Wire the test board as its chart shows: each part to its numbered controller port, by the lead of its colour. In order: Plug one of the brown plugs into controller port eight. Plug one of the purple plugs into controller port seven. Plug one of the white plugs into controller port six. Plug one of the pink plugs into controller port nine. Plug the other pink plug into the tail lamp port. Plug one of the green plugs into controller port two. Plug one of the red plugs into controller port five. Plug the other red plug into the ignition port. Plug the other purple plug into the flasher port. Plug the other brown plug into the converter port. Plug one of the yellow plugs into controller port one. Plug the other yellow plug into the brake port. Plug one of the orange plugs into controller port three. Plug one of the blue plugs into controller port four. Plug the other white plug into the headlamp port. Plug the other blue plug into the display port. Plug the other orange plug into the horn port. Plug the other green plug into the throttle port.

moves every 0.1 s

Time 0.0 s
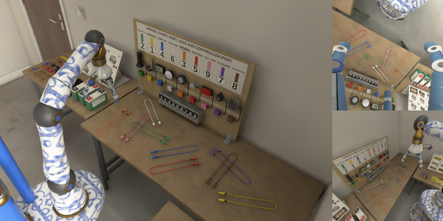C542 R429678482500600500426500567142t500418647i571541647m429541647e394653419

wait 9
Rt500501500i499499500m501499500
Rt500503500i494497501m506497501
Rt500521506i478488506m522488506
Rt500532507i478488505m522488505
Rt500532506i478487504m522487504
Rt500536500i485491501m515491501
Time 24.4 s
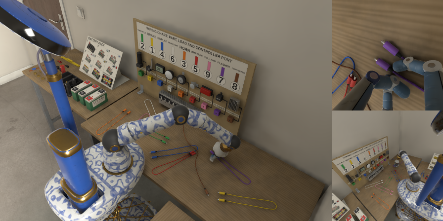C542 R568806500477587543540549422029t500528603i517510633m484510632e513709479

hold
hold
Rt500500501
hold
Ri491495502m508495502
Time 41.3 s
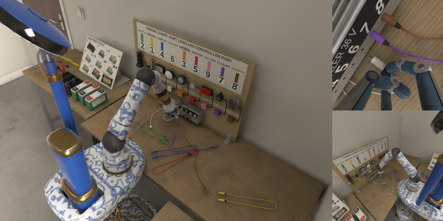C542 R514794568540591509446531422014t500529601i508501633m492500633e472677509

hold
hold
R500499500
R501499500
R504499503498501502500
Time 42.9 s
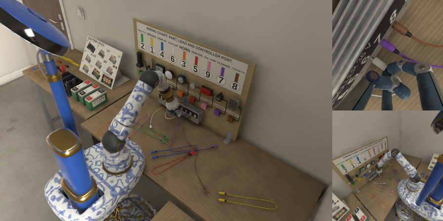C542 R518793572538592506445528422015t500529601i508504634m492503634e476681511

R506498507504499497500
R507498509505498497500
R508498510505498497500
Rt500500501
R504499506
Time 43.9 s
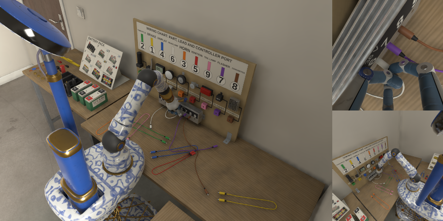C542 R520792574542590513448535423011t500518614i509507635m491507635e474679511

R487488487501507499500t500466518i510501496m490502496
R481481484501516501500t500472511i507504499m493504499
R475479479501529502500t500484504i503503501m497503501
R470476479503539501500t500494501m500502502
R466483481504544500500t500500499i499501501m501501501
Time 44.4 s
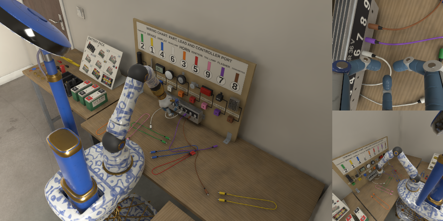C542 R507782564545589498420539455025t500478633i517510632m483509633e464671508

R462494483503545500500t500503499
R462501485503545499500
R462503486503546499500
R463503486503546498500
R463503485502546497500
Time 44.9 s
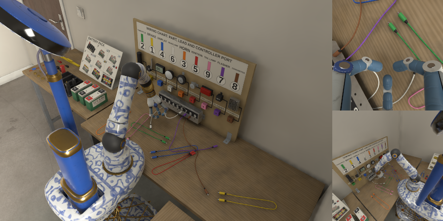C542 R487782556534589471415542530022t500481632i516510632m483510633e455672513

R463504486502546497500
R462504487501546497500
R462504487501545497500
R461505487500545496500
R461506486499546496500
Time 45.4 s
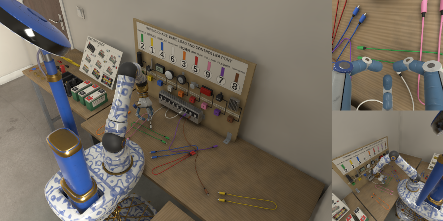C542 R466785549510589455466546582022t500481632i516510632m483510633e451674518

R459508487499546496500
R456510486498546497500
R454512486498545497500
R459515488498539498500
R466518490498531499500
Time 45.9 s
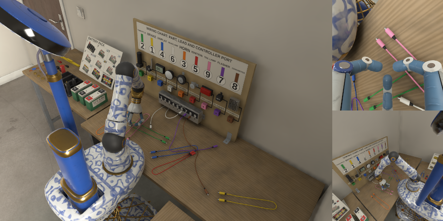C542 R445790544483587455529548582022t500481632i516510632m483510633e448674518

R477518493499519500500
R488515496
R495508498
hold
R500500500
hold
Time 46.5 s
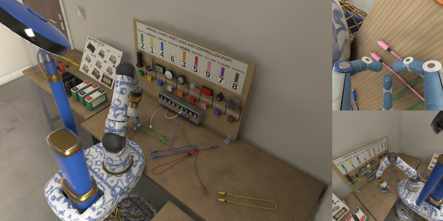C542 R438796542475587457542549576022t500481632i516510632m483510633e448676520

Rt500505504
Rt500513505
Rt500519496
Rt500524485
Rt500523483
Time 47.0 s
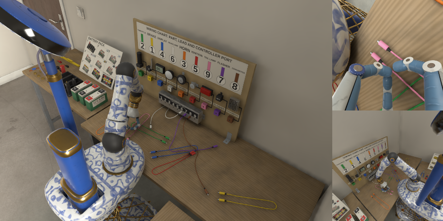C542 R438796542475587457542549576010t500500630i516510632m483510633e448676521

Rt500521481
Rt500518481
Rt500514483
hold
hold
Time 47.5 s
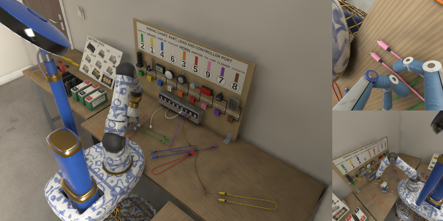C542 R438796542475587457542549576028t500528603i516510632m483510633e448676521

R492505494500501500500
R484511488500501499500
R480513484500501499500
R481512486
R488512491500501500500
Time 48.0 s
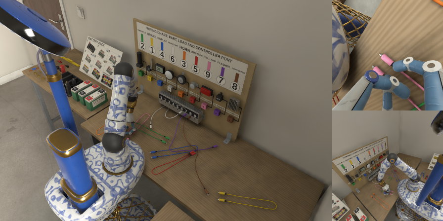C542 R430802536476587458544549575029t500528602i516510632m483510633e445676522

R495512497
R500510499
R501506500t500500499
R500503500
hold
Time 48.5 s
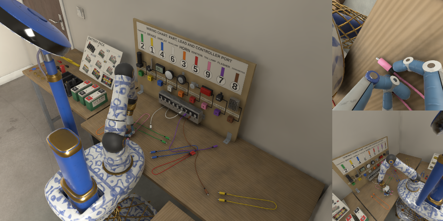C542 R430806536475587458544549575028t500528601i516510632m483510633e445679524

hold
hold
Rt500500501
hold
Rt500500501i492495502m508495502
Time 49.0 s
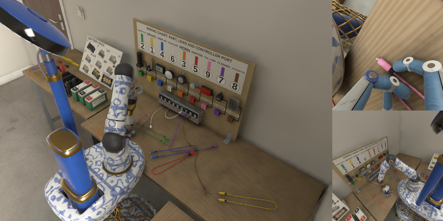C542 R430806536475587458544549575028t500528602i516510633m483510633e445679524

Rm509495502
Ri489494498m511494498
Rt500500499i488493494m513493494
Ri487493491m513493491
Rt500500499i486494490m515494489
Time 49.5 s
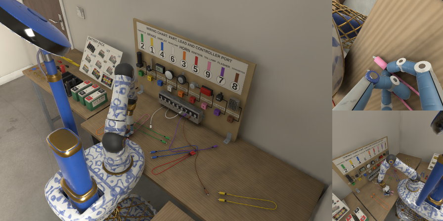C542 R430806536475587458544549575015t500528601i509501634m491501634e445679524

hold
Rm514498490
Rt500500501i486499491
Rm514499490
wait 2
R501489500500503500500
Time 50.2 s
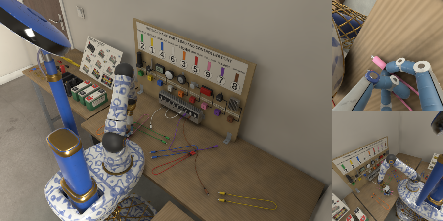C542 R430805536475587458545549575014t500528602i509500633m491500633e445679524

R502476500500506499500
R505461500500512499500
R509451500500518499500
R516449500499526498500
R522451499498531498500
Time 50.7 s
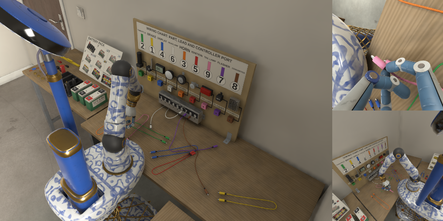C542 R434783536466588467568547557015t500528602i509500633m491500633e445666508

R527457499498534499500
R530464499497536499500
R532471500497536499500
R533476501497536499500
R534480500497536499500
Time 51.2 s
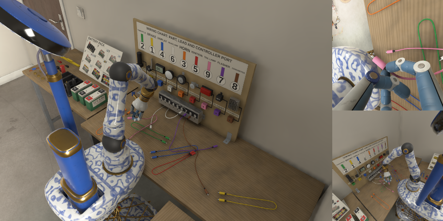C542 R450766536454588490588547502014t500528602i509500633m491500633e447658491

R535483500497536499500
R535487500497536500500
R536490500497536500500
R537494500497536500500
R538496501497535500500
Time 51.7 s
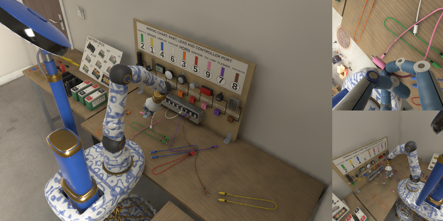C542 R469761537456588516570545445015t500528602i509500633m491500633e449656483

R539500501497535501500
R539504501497536501500
R540508501498536501500
R540512501498535501500
R542516502498535502500
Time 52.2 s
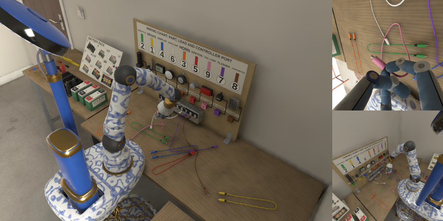C542 R491765538470588536521543412014t500528602i509500633m492500633e453657484

R543520502498536502500
R543523502499536501500
R544526503499536501500e517511519
R545528506500535502500
R546530510500534501500
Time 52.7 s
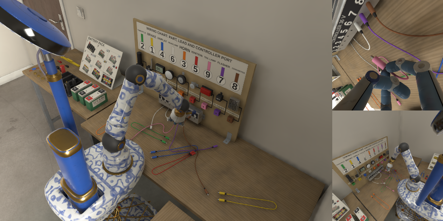C542 R515778540493588547461541417014t500528602i509500633m492500633e463663493

R545531514500531501500
R542530518500526501500
R534526521501519500500
R525521521501512499500
R515514517501506499500
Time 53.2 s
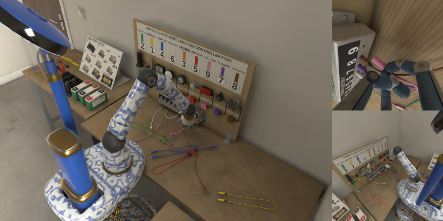C542 R534791549508588547434540437014t500528602i509500633m492500633e475675505

R509510513500502499500
R503505508
hold
hold
hold
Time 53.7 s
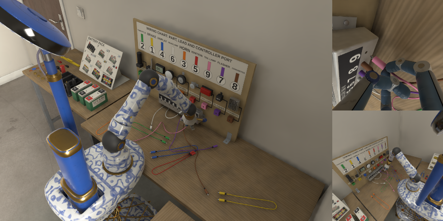C542 R535793551509588547433540437014t500528602i509500633m492500633e476678507

R502499504499501501500
R504499508497501502500
R505499509
R505500506
R503500504
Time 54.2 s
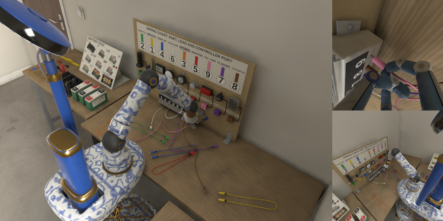C542 R537793554507589544432537437014t500528602i509501633m492500633e476680510

R503499504
hold
R501500502
hold
hold
R501500503
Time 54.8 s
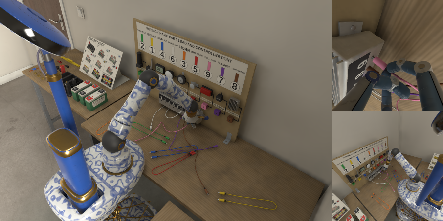C542 R538793555507589544432537437015t500528602i509502633m492502633e476680510

R502500504
R504500506
R506500508500500500500
R508499509
R508499510
